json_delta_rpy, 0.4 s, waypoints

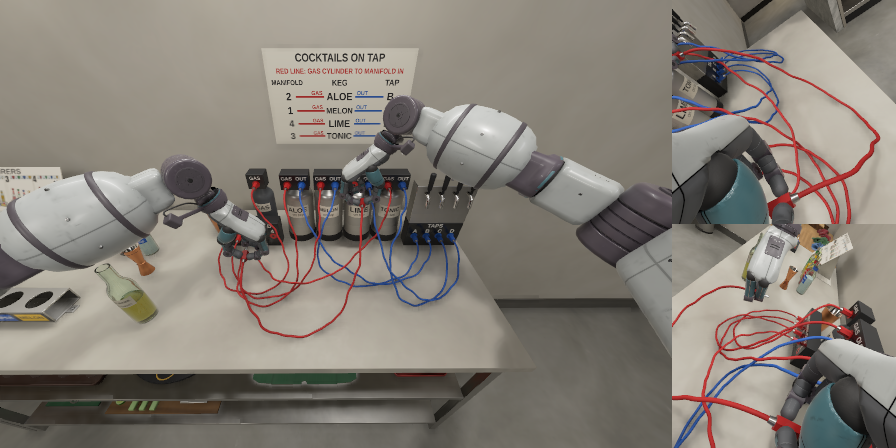R 752 -76 249, -1 -14 -99, 16 98 -14, 1, tips 24 41 133, 27 70 136, 9 55 80. L 627 246 158, 4 24 -97, -16 96 23, 1, tips 25 -41 134, 28 -69 136, 9 -56 80. Base. Head 0 38. Camera 196 0 607, 79 0 -61, 0 -100 0

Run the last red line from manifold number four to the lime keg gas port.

{"right": {"position": {"x": 34.9, "y": 14.6, "z": -2.7}, "rotation": {"roll": -0.3, "pitch": 0.3, "yaw": 6.9}, "grip": 0.00, "thumb": {"thumb_x": 3.0, "thumb_y": 19.0, "thumb_z": -10.1}, "index": {"index_x": 4.0, "index_y": -19.0, "index_z": -12.0}, "middle": {"middle_x": 0.0, "middle_y": 0.1, "middle_z": -0.2}}, "left": {"position": {"x": 81.4, "y": -10.2, "z": -61.7}, "rotation": {"roll": 1.0, "pitch": 0.5, "yaw": -7.2}, "grip": 0.00, "thumb": {"thumb_x": 2.0, "thumb_y": -20.0, "thumb_z": -10.0}, "index": {"index_x": 3.0, "index_y": 19.0, "index_z": -12.0}, "middle": {"middle_x": 0.0, "middle_y": 0.0, "middle_z": -0.3}}, "base": {"forward": 0.2, "left": 0.0, "turn_left": 0.0}}
